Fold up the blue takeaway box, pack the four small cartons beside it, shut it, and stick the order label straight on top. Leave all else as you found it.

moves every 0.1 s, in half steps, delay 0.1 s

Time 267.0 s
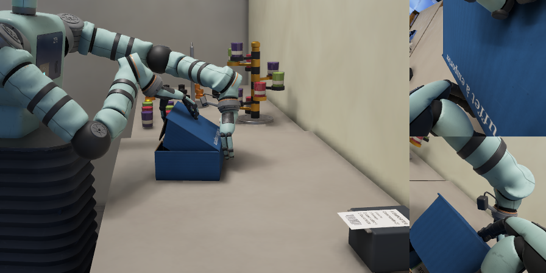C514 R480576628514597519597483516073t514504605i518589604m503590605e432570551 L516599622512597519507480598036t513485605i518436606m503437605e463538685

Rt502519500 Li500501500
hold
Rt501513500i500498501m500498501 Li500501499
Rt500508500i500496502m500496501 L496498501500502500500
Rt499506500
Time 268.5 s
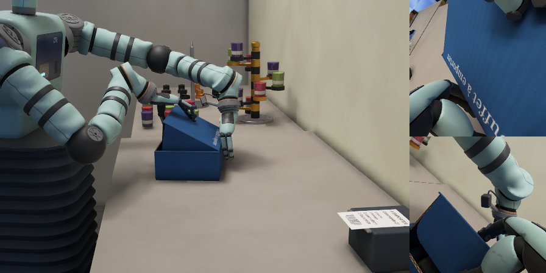C514 R478579628525595518594472516064t514513606i518589604m504590605e430572549 L516599622512597520507479597036t513485605i518436606m503437605e463538685

R492516499
R494510500500500503500 Li500500499
hold
hold
hold
R499500498500498506500t500505500i500498501 L503496500
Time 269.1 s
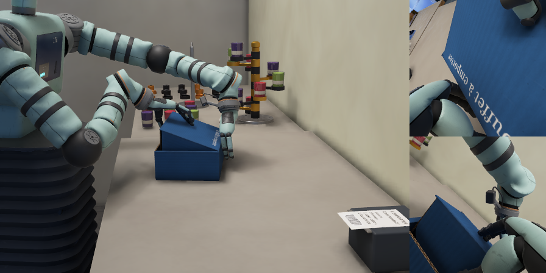C514 R477582628528594518594469516064t514513605i518589604m504591604e428574547 L516599622512597520507479597036t513485605i518436605m503437605e463538685

R497502500501498510500t500502500i500499500m500499500 L508490504
R497502500500500516500t500499500i500501500m500501500 L510474515496498501500
R497502500500500521500t500499500 L510456531494494502500
R496502501502500522500t499500499 L507438549490492503500
R496504501502500522500t499499500 L500430562487490503500
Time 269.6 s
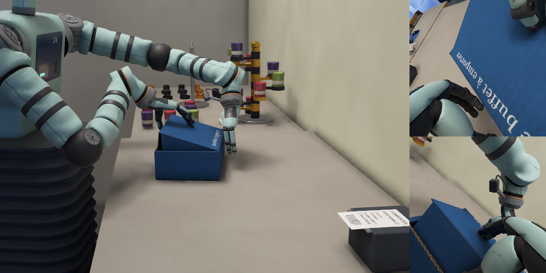C514 R476583628518597519596479517070t515510606i518591603m504592604e428574549 L518594625511598518506481598036t513485605i518436605m503437605e463536688

R497506500501500520500t499494500m500498501 L488436573487490503500e485472585
R497506500500500518500t499484499i500499500m500497501 L475446579487488506500
R497504500501500517500t499480497m500496501 L464456585487488506500
R500504500501500517500m500495502e510492502 L458464587487490506500
R500506500501500517500t499491498m500495502 L451472585487490506500
